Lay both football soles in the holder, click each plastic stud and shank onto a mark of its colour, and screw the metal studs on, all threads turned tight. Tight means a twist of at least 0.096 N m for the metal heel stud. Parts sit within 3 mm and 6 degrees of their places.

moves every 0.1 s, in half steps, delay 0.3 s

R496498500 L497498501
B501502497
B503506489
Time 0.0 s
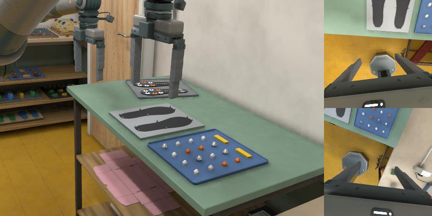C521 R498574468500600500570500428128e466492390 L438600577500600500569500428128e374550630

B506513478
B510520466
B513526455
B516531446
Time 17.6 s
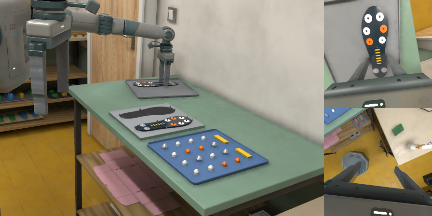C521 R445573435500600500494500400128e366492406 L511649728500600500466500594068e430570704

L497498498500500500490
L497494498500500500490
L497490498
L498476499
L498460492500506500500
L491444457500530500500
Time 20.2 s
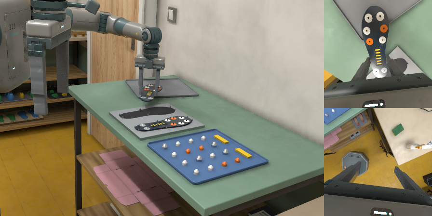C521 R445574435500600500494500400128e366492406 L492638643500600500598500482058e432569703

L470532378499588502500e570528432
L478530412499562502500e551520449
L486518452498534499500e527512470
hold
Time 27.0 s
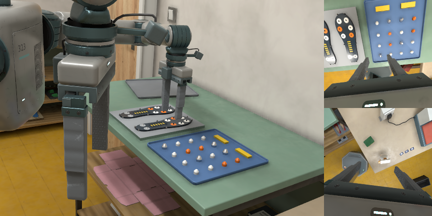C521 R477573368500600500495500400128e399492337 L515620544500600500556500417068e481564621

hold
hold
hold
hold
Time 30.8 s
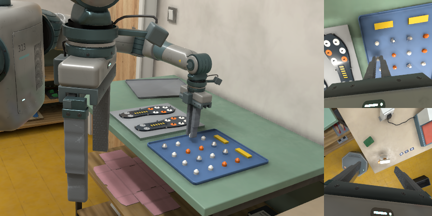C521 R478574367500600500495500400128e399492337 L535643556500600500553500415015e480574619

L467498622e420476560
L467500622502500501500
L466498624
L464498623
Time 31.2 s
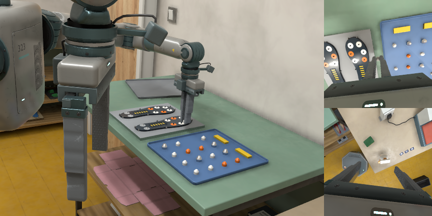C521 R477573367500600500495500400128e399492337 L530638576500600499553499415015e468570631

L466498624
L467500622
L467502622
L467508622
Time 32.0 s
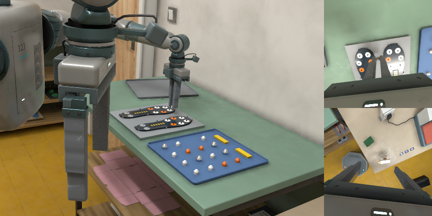C521 R478573367500600500495500400128e399492337 L520639616499600500553500415015e442563645

hold
hold
hold
L498498499
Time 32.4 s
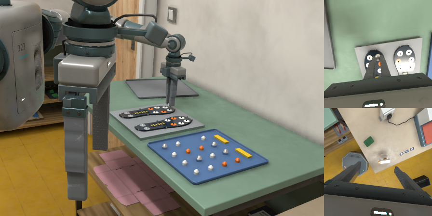C521 R478573367500600500495500400128e399492337 L517640624500600500553500415015e436562647

hold
L499498497
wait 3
L498508499
L498518499
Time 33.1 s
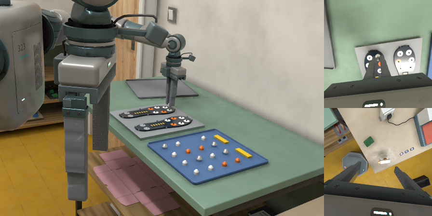C521 R478573367500600500495500400128e399492337 L517640624500600500553500415015e437562647

L497524501
L497522501
L497518501
L498516499
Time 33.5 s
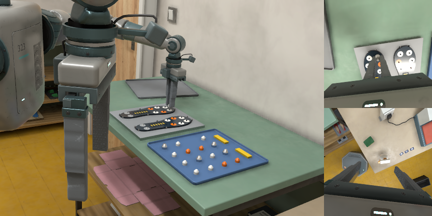C521 R478573367500600500495500400128e399492337 L517642624500600500553500415015e437562647

L498512499
hold
hold
hold
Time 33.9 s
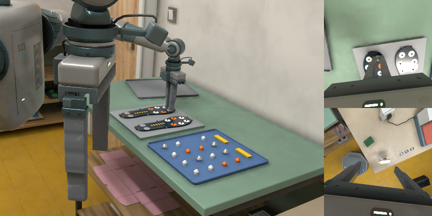C521 R477573367500600500495500400128e399492337 L517645624500600500553500415015e437563647

L498506499500500500510
L498506499500500500506
hold
hold
L497492498
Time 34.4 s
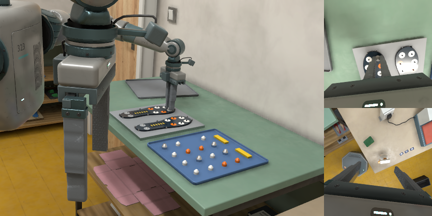C521 R477574367500600500495500400128e399492337 L517646624500600500553500415024e437563647

L497478498
L498464499
L497466501
L497476501500500500479
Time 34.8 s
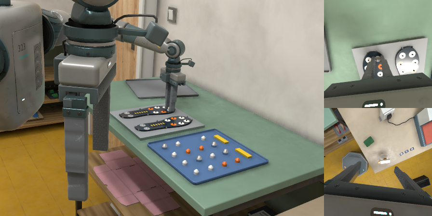C521 R478573367500600500495500400128e399492337 L517646624500600500553500415021e437563647

hold
L498496499
L498502499
L498506499
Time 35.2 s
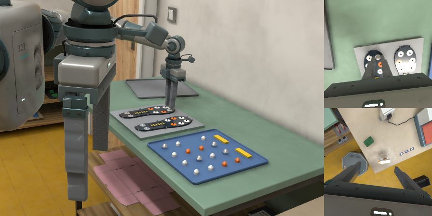C521 R478573367500600500495500400128e399492337 L517642624500600500553500415012e436562647

L498510499
L498512499
L498510499
hold
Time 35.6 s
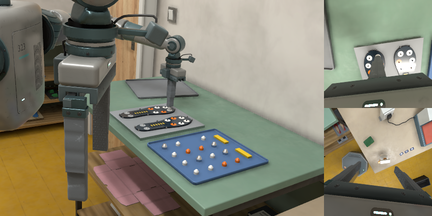C521 R478573367500600500495500400128e399492337 L517642624500600500553500415000e436562647

hold
hold
L498516499
L498526499
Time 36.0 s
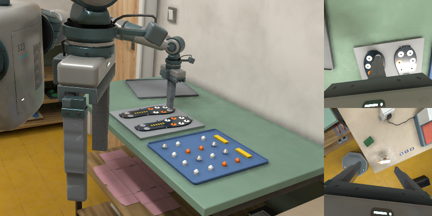C521 R477574367500600500495500400128e399492337 L517643624500600500553500415000e437563647

L498532499
L497538501
L497538501
L497536501
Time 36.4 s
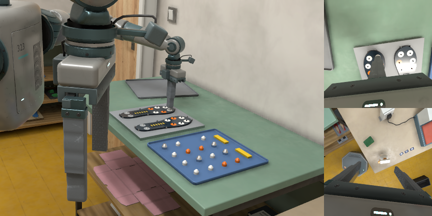C521 R477574367500600500495500400128e399492337 L517643624500600501553500415000e437563647

L497522501
L497508501
L497504501
hold
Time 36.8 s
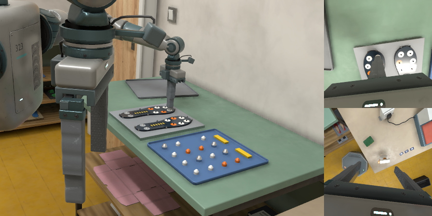C521 R477574366500600501495501400128e399492337 L517643624501600501553500415000e437563647

hold
hold
hold
hold
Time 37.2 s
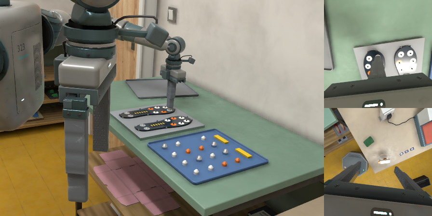C521 R478574367500600500495500400128e399492337 L517643624499600501553501415000e437563647

L498492499
L500482493
L502470457
L504466414e531494491
L507474379e550502483
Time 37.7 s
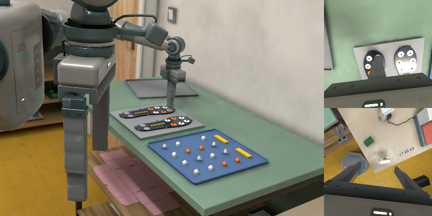C521 R478573367500600500495500400128e399492337 L517643624500600500553501415000e437563647

L508486365500502500527
L507494362
L509498363
L509498363
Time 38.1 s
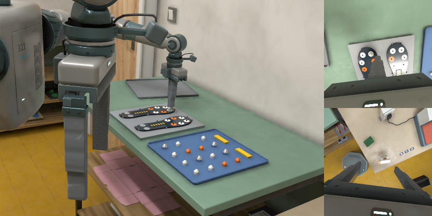C521 R477573367500600500495500400128e399492337 L518639613500600500553500415000e440562646

L509498363
L507498362
L509498363
L509500363e592520436
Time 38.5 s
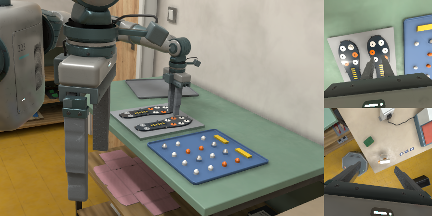C521 R478573367500600500495500400128e399492337 L520638591500600501552501415027e452565641

L509504363e590522430
L506518364e590524423
L507530371
L504530407
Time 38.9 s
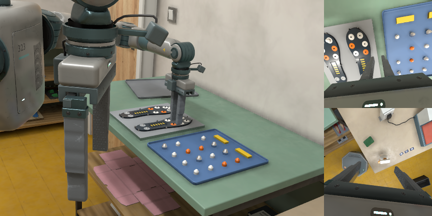C521 R478574367500600500495500400128e399492337 L522638569500600501552501415027e466570632

hold
hold
hold
hold
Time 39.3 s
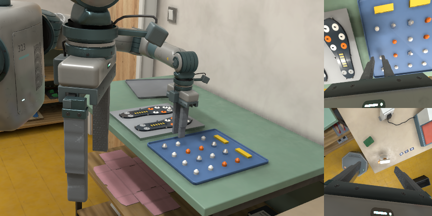C521 R478574367500600500495500400128e399492337 L524642548500600501552501415027e480574620

hold
hold
hold
hold
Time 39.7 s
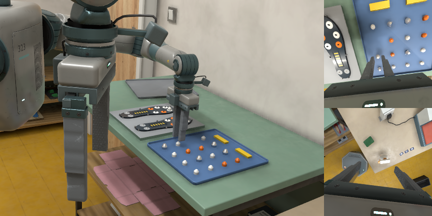C521 R477573367500600500495500400128e399492337 L524643546500600500552500415027e481575619

L499500502
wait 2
L499514502
L499528502
L499536502
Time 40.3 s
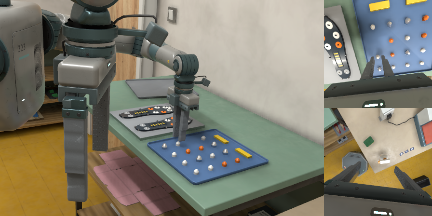C521 R478574367500600500495500400128e399492337 L524643546500600500552500415027e481575619

L499530502
L497518501
hold
L497502501
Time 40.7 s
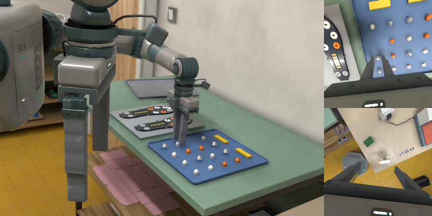C521 R478574367500600500495500400128e399492337 L524646546500600500552500415027e481576618

hold
L499500502500500500473
hold
hold
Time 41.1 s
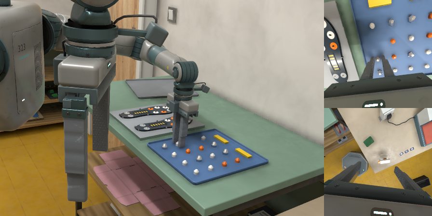C521 R478574367500600500495500400128e399492337 L524649546500600500552500415027e480577618

hold
L497498501
L497494501
L497490501
L499476502
L498460508
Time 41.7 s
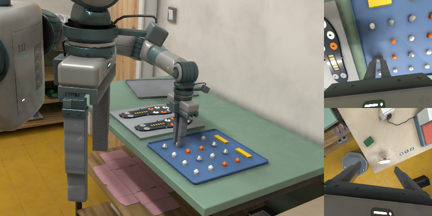C521 R478574367500600500495500400128e399492337 L524649546500600500552501415015e480578618

L493444543
L488440583
L483454615
L482474629
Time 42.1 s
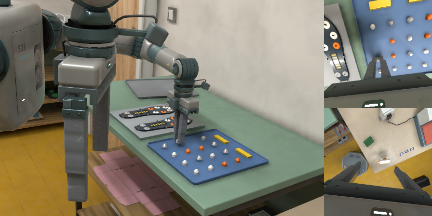C521 R478574367500600500495500400128e399492337 L524645546500600500552500415015e480576619

L481490633
L483498631
L483498631
L481498630
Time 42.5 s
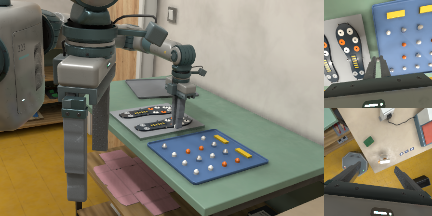C521 R477573367500600500495500400128e399493337 L522638564500600500552500415015e470571629

L480498632
L480498632
L480498632
L481498630
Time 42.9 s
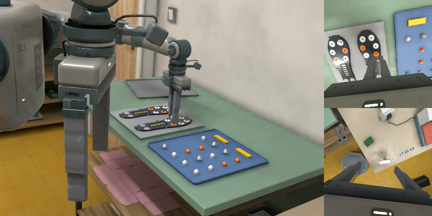C521 R478574367500600500495500400128e399492337 L519638585500600500552500415015e456567639

L481500630
L483502631
L484508630
L483512623
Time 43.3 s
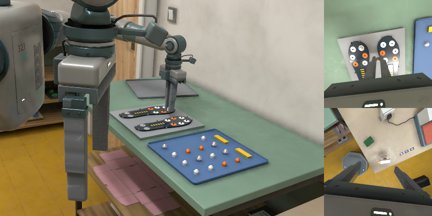C521 R478573367500600500495500400128e399492337 L516638607500600500552500415015e442564645

L486510590
hold
L495502516
hold
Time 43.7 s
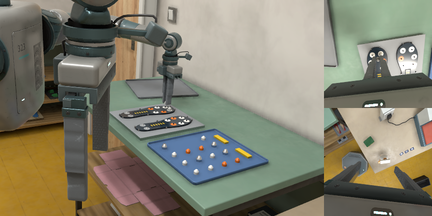C521 R478573367500600500495500400128e399492337 L513640628499600500552500415015e433561648

L498498499
hold
hold
hold
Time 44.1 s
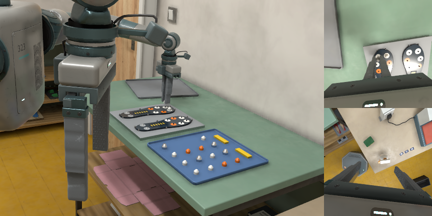C521 R478574367500600500495500400128e399492337 L513641632500600500552500415015e430560649

L498496496
hold
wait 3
L497508501
L499518502
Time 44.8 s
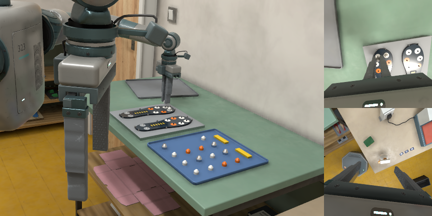C521 R478573367500600500495500400128e399492337 L513640631500600500552500415015e430560649

L500524500
L500522500
L498518499
L497516498
L497512498
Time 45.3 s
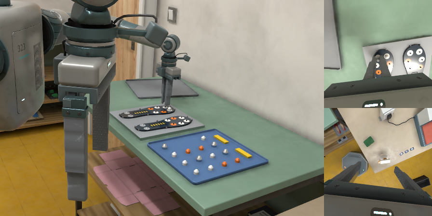C521 R478573367500600500495500400128e399492337 L513643632500600500552500415015e431561649

hold
hold
hold
L498502499500500500510
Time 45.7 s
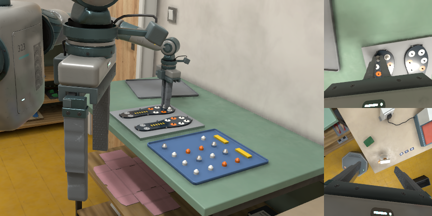C521 R478573367500600500495500400128e399492337 L513646632500600500552500415015e431562649

L498502499500500500506
hold
hold
L498494499
L497480498
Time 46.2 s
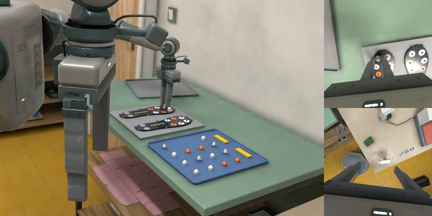C521 R478574367500600500495500400128e399492337 L513646632500600501552501415023e431562649

L497464498
L498464499
L498476499500500500479
hold
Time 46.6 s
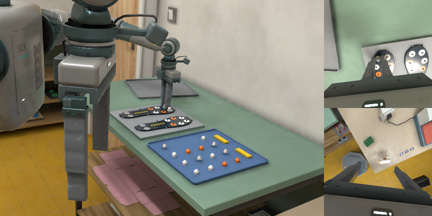C521 R478573367500600500495500400128e399492337 L513646632500600501552501415021e431562649

hold
L500502500
L498506499
L498516499
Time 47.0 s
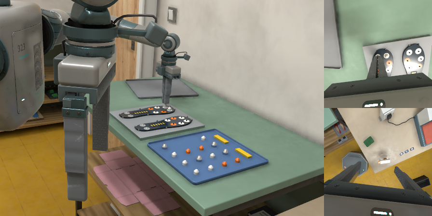C521 R478573367500600500495500400128e399492337 L513641631500600501552501415000e430561649

L498524499e510498499
L497530501e508500498
L497536501
L497538501
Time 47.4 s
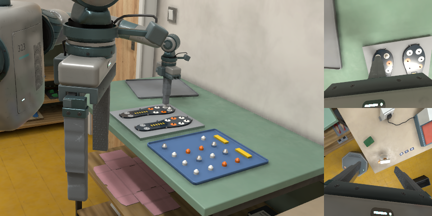C521 R478573367500600500495500400128e399492337 L513642632500600500552500415000e431561649

L497534501499500502500
L497520501
L497508501
L497504501
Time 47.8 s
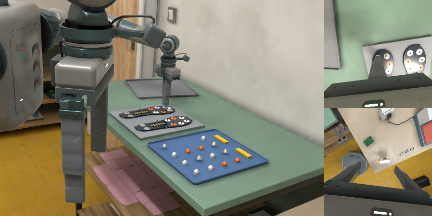C521 R477574366500600501495501400128e399492337 L513643631501600501553500415000e431560649

hold
hold
hold
hold
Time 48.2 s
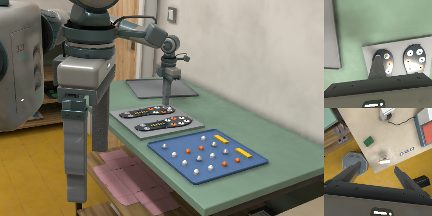C521 R478574367500600500495500400128e399493337 L513643631500600501553501415000e431560649

hold
L497492501
L501480494
L512470460
L524466421
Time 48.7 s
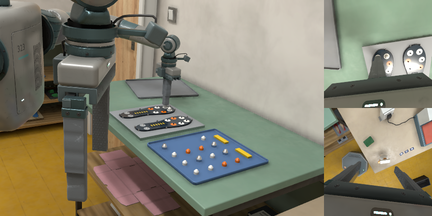C521 R477573367500600500495500400128e399492337 L513643631500600500553501415000e431560649

L535474390
L540484377500500500527
L541494376
L539498375
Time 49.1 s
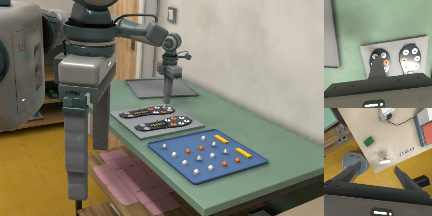C521 R477573367500600500495500400128e399492337 L514640627500600500553500415000e433560648

L539498375
L539498375
L539498375e593520448
L539498375e594516444
